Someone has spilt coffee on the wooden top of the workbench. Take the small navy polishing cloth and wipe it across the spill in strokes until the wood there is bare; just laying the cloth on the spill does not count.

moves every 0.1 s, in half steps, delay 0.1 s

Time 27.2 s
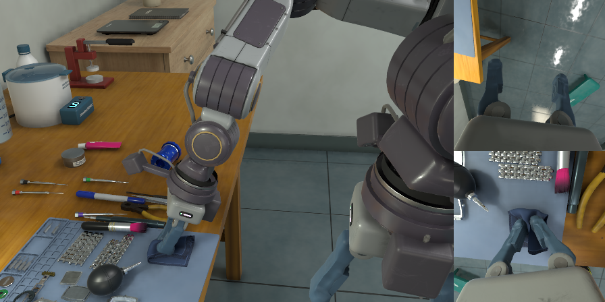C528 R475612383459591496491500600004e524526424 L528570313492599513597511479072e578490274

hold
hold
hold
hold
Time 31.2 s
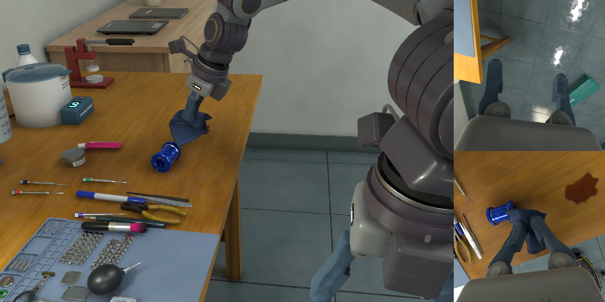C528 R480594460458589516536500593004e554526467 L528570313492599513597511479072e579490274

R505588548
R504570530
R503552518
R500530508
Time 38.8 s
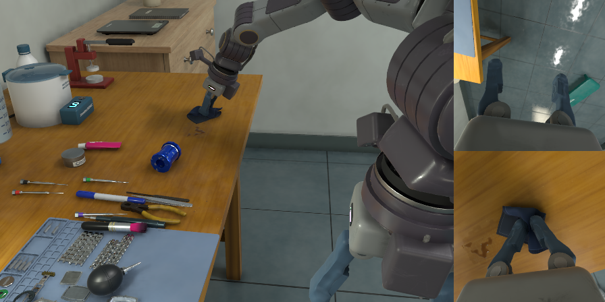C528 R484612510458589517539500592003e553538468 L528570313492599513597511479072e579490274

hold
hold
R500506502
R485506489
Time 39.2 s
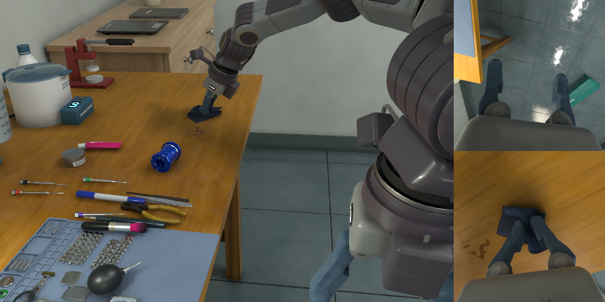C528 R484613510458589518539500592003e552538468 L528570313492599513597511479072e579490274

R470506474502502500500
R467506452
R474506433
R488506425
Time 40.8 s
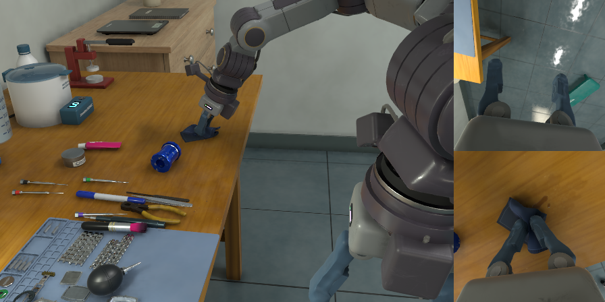C528 R484612483457588519539500592003e559536471 L528570313492599513597511479072e579490274

R512508567
R510506570
R508506570
R498506564
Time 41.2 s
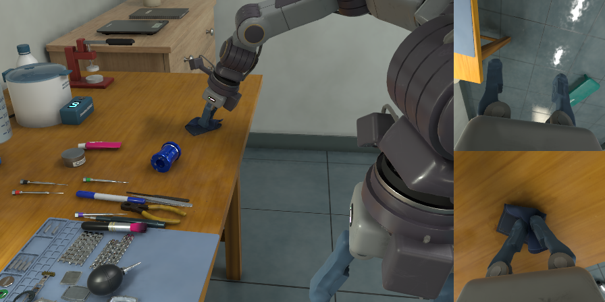C528 R485612493458589518539500592003e560537472 L528570313492599513597511479072e579490274

R487506553
R477506523
R471506492
R476506461
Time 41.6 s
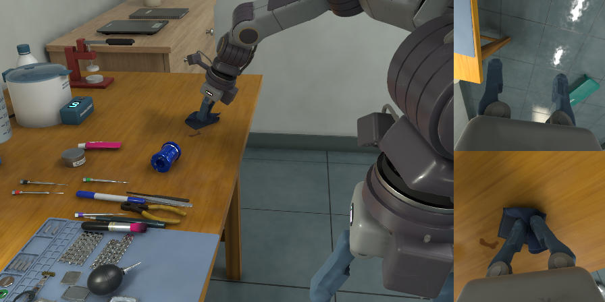C528 R483613501458589518540500592003e555536469 L528570313492599513597511479072e578490274

R483506443
R490506432
R496506430
R496508428
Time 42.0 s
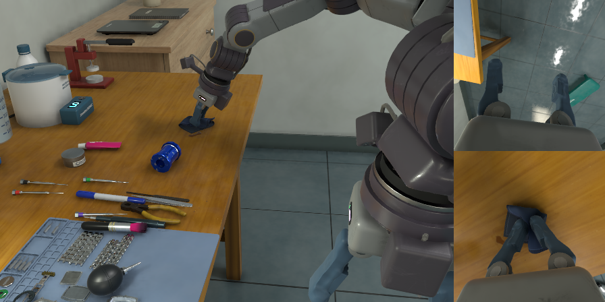C528 R480612493458589519540499592003e553535468 L528570313492599513597511479072e578490274

R498508428
R506508434
R517508445
R527508474
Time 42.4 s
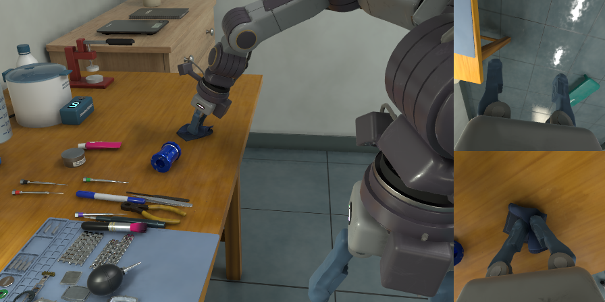C528 R479612483458588519540499592003e554534469 L528570313492599513597511479072e578490274

R532508506
R528508534
R521508553
R514508565
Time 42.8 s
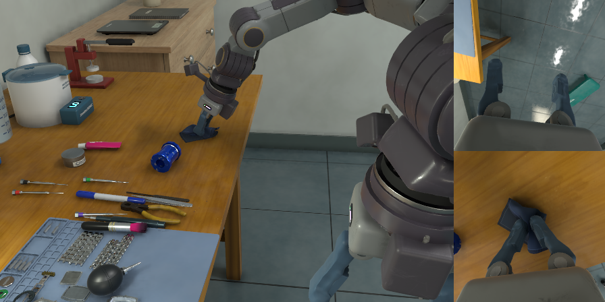C528 R483612483457589518539500592003e558536471 L528570313492599513597511479072e579490274

R510508570
R510506570
R510506568
R504506562
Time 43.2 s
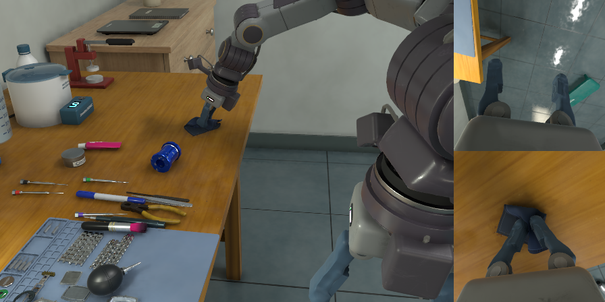C528 R484612494458589518539500592003e559537471 L528570313492599513597511479072e579490274

R495506550
R485506523
R482506493
R484506465
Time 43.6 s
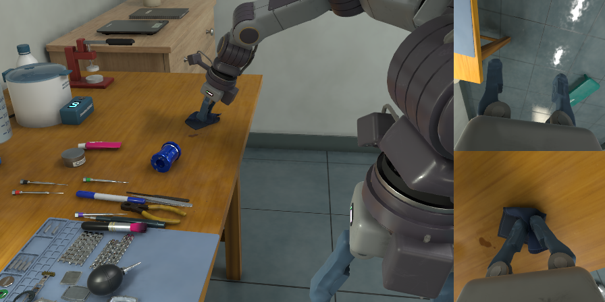C528 R483613501458589518540500592003e555536470 L528570313492599513597511479072e579490274

R487506445
R492506432
R496506428
R498508428
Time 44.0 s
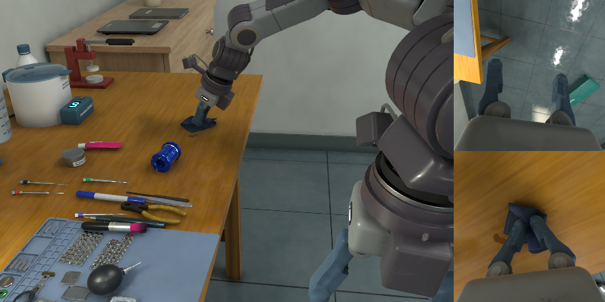C528 R481612493458589519540499592003e555536469 L528570313492599513597511479072e578490274

R498508430
R502508434
R507508446
R515508475
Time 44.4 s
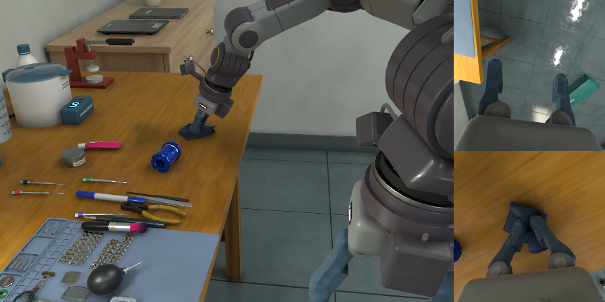C528 R481612483458588520540499592003e555535469 L528570313492599513597511479072e578490274

R516508507
R516508539
R515508561
R514508573
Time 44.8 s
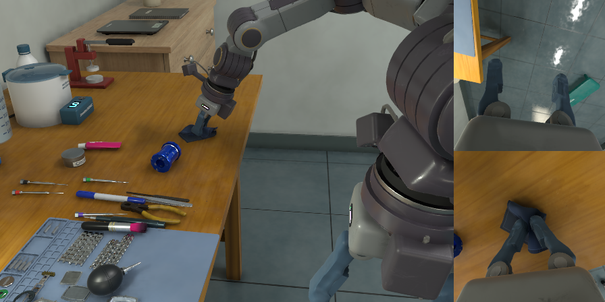C528 R482612484457589518539500592003e557535470 L528570313492599513597511479072e579490274

R512506577
R510506578
R510506578
R508506578
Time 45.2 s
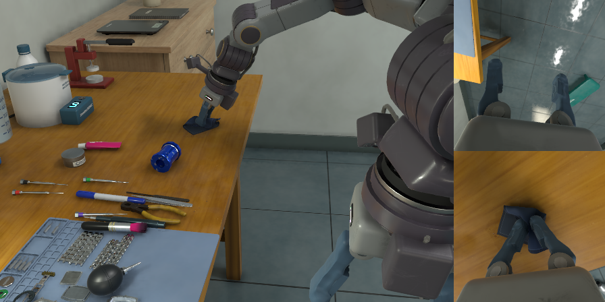C528 R483612496458589518539500592003e557536471 L528570313492599513597511479072e579490274

R508506576
R510506568
R509504556
R506504538
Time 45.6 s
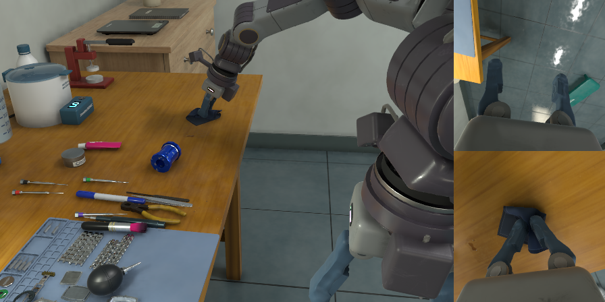C528 R484612508458589518539500592003e554537469 L528570313492599513597511479072e579490274

hold
hold
hold
hold
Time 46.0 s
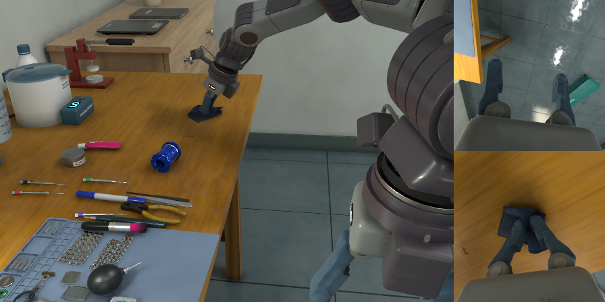C528 R484612511458589518539500592003e552538468 L528570313492599513597511479072e579490274

R494506494
R479506479
R472506462
R474506439
